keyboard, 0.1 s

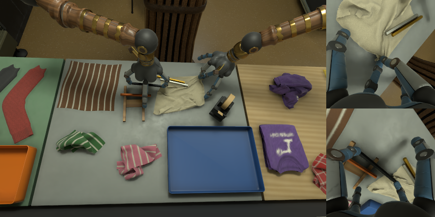R -25 748 431, 0 100 0, 100 0 -8, 144, tips 0 -85 179, 116 0 177, 0 79 179, -116 0 177. L 266 772 500, -45 89 -1, -89 -45 -8, 0, tips 0 11 182, 116 0 177, -2 -4 181, -115 0 177. Base. Camera 800, 6 93 37, 100 -7 0

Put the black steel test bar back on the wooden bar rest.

R> a13 s6 q1 x15
